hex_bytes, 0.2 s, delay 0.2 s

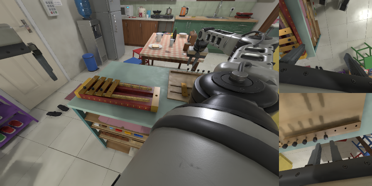R 377 331 643, 7 97 25, -96 0 26, 25. L -287 153 180, 0 100 0, -63 0 -78, 110. Base. Head -51 44. Camera 428, 0 70 71, 100 0 0

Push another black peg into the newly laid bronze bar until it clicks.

7F4804803800800800C68800800800800800800000800800800800800
